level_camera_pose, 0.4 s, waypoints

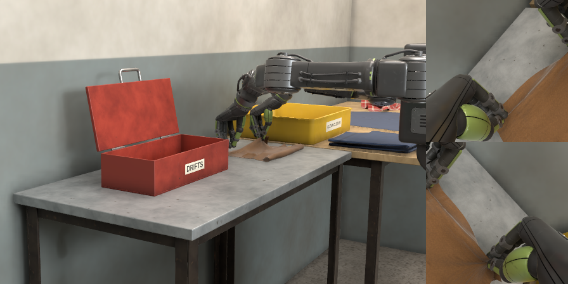R 164 348 2065, 1 100 0, -96 1 29, 0, tips 15 41 125, 22 51 126, 5 50 125, -13 47 121, -28 49 109. L 67 348 1921, 1 100 -1, 68 -1 -73, 0, tips 14 -46 122, 22 -51 126, 3 -49 125, -12 -51 122, -27 -53 109. Base. Camera 383, 0 18 98, 100 -1 0
R541587766501600500404501529000t500500500i500500500m500500500r500500500l500500500 L517587730501600499568499427000t500500500i500500500m500500500r500500500l500500500 B500500500

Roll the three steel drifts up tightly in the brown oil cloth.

R541588766501600500404501529000t506544472i496472485m499488493r500501500 L517588731t500505501i500498501m499495501r499497500l500497500
